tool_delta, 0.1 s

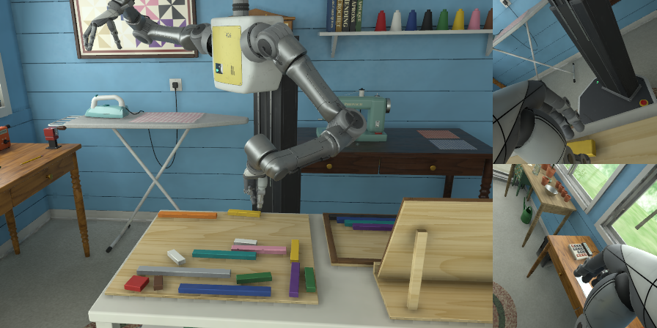R -571 57 1717, 0 100 0, -84 0 -54, 104, tips 9 -10 133, 25 112 135, 7 113 135, -11 113 131. L 30 545 1248, 1 100 -5, 22 -5 -98, 29, tips 15 -28 135, 26 -73 136, 6 -73 135, -11 -44 71. Base. Camera 604, -1 31 95, 100 2 0

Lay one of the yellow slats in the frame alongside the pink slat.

R500500500 L480489504502499519499t500500500i500500500m500500500r500500500 B500500500
